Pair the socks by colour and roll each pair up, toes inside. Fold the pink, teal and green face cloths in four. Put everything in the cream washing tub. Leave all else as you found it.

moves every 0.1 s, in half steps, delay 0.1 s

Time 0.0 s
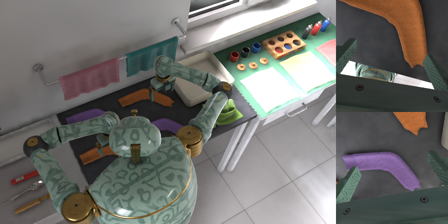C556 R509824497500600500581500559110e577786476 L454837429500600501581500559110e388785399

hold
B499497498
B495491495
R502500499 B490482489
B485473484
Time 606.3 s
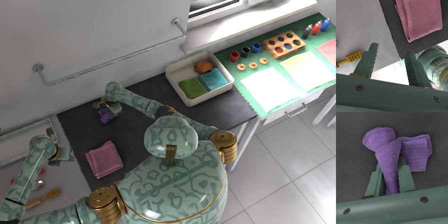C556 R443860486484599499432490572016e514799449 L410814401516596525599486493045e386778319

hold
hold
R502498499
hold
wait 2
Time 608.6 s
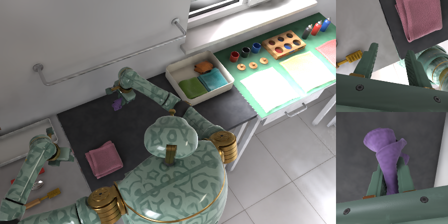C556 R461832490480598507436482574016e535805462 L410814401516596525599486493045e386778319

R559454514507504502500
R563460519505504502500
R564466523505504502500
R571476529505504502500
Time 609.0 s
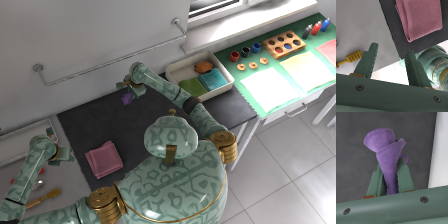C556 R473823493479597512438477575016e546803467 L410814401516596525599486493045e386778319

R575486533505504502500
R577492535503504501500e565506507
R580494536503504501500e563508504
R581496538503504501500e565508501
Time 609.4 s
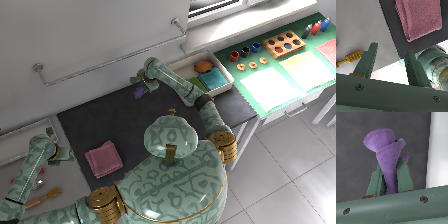C556 R488819500477596516440473576016e560803470 L410814401516596525599486493045e386778319

R581494538505504502500e565506497
R583494537e562504495
R583494537504504500500e559504492
R581496538504504500500
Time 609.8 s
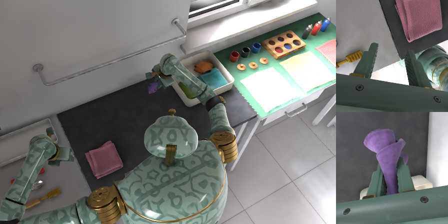C556 R505818507476595519443470576016e574804469 L410814401516596525599486493045e386778319

R579496538504504500500
R578498536503504501500
R576500535503504503500e544506485
R573504534504504500500e537512484
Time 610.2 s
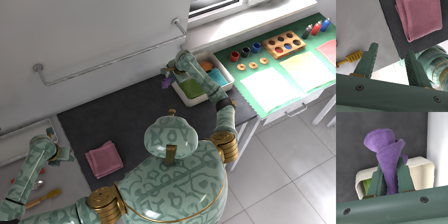C556 R521818515476595522445468577016e585805467 L410814401516596525599486493045e386778319

R566508533504504500500
R558512529504504500500
R554516529503504501500
R551520528502504499500
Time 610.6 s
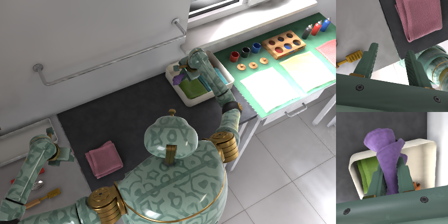C556 R535819522475594525447465578016e592807464 L410814401516596525599486493045e386778319

R550522526504504499500
R550522526504504499500e511516485
R550522526503504501500e508516486
R543518524503504501500
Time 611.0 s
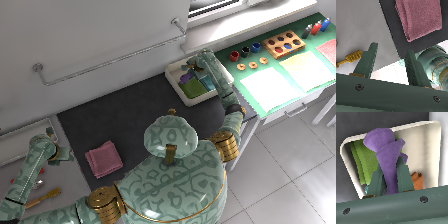C556 R546824528476593527449464578016e596809461 L410814401516596525599486493045e386778319

R536514521
R527510513502502499500
R518508508502502499500
R510504503
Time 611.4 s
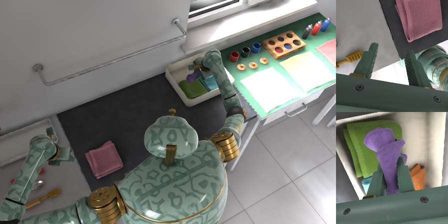C556 R554828532476593528451463579016e597811460 L410814401516596525599486493045e386778319

hold
hold
R500498500
hold
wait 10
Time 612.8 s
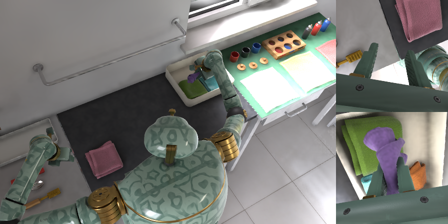C556 R555828533476593529451463579016e597811459 L410814401516596525599486493045e386778319

R502508499
R502520499
R503532501
R505540502
R505544502
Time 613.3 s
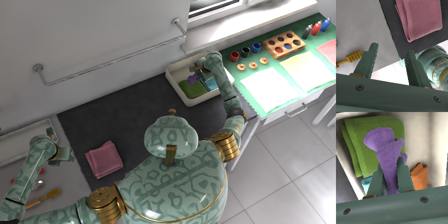C556 R555832533476593529451463579016e597813458 L410814401516596525599486493045e386778319

R503544503503502501500
R500540506
R498534511e483516496
R493528515500500500500e478510504
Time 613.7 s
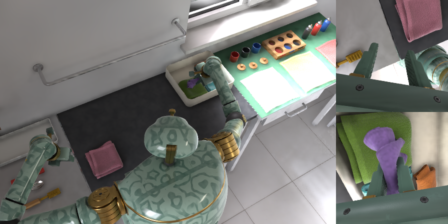C556 R556842534476592530452462579016e597817455 L410814401516596525599486493045e386778319

R490524519e477506507
R491522521
R491520521
R491516523503502501500
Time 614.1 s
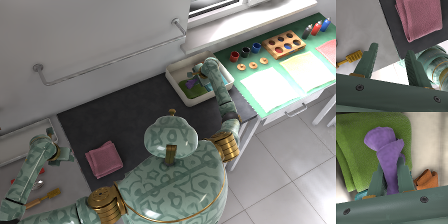C556 R554847538476593529452463579016e592818457 L410814401516596525599486493045e386778319

R488514524
R487512527503502501500
R487512527503502503500
R487512527505502502500
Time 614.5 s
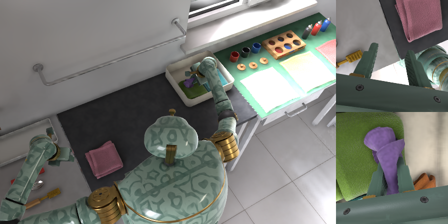C556 R552851543476592530453462579016e587817459 L410814401515596525599486493045e386778319

R487512527505502502500
R487510528
R485508529505500502500
R485508529505500502500
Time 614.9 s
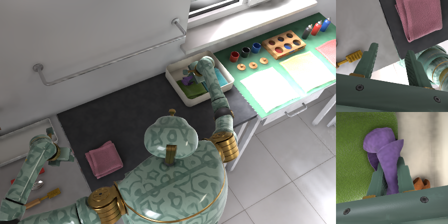C556 R549853549475591533454459579016e583816462 L410814401515596525599486493045e386778319

R485510527505500502500
R485510527505500502500
R487510527506500504500
R488508526506502504500
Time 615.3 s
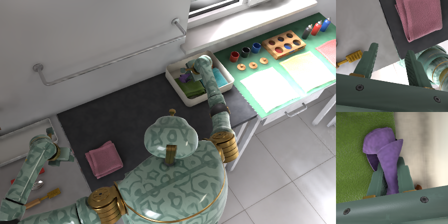C556 R546855555473590535454456577016e578812465 L410814401515596525599486493045e386778319

R487510527505502502500
R487512527505500502500
R488512524505500502500
R491512521
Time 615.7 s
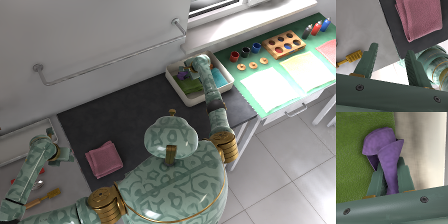C556 R543856560471587539456452576016e573808468 L410814401515596525599486493045e386778319

R493510515503500501500
R497510508
hold
hold
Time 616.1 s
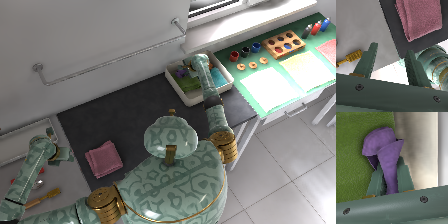C556 R541857563470586541456450575016e570805470 L410814401516596525599486493045e386778319

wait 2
R502508499
R501506497499500498503
R501502497
R501500497497500499507
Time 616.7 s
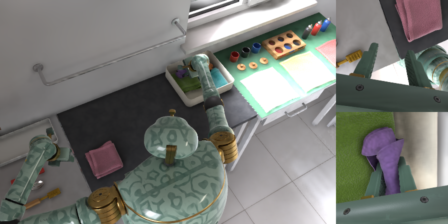C556 R541856563470586541456450574020e570805469 L410814401516596525599486493045e386778319

R501500497
R501498497498500501510
R500498500500500500500
R502498499499500498508
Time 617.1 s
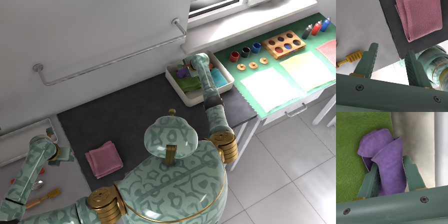C556 R541855563470586540456450575036e570805470 L410814401516596525599486493045e386778319

R502496499
R501496497500500500505
R503492497
R506490493
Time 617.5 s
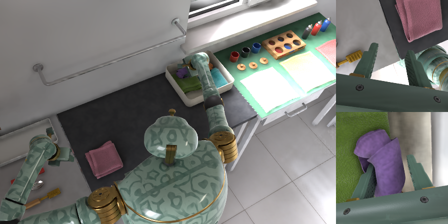C556 R541854564470586541456450575048e570804470 L410814401516596525599486493045e386778319

R507486491
R508482488500502500504
R508476486
R509472484
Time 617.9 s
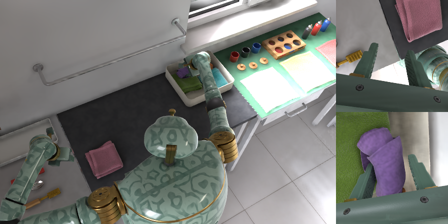C556 R543851562471586541457450575052e573807468 L410814401516596525599486493045e386778319

R510462481
R511458479
R512456476
R512456476
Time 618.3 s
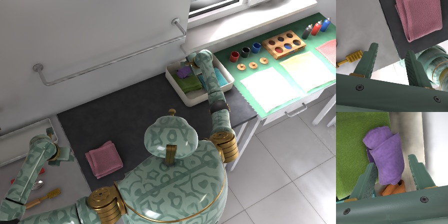C556 R544844558471586541457450575052e578810466 L410814401516596525599486493045e386778319

R510464481
R506474487
R503486492
hold
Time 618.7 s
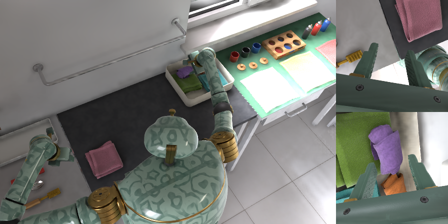C556 R546837554471586541457450575052e582811465 L410814401516596525599486493045e386778319

hold
hold
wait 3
R498492490497498497503
R496486478494498496500
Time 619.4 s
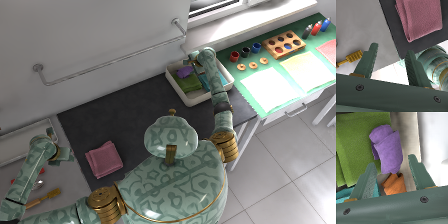C556 R546837554471586541457450575052e582811465 L410814401516596525599486493045e386778319

R489480461489502494500
R482476447485504493500
R475474435483508494500e489508498
R468478427481512495503
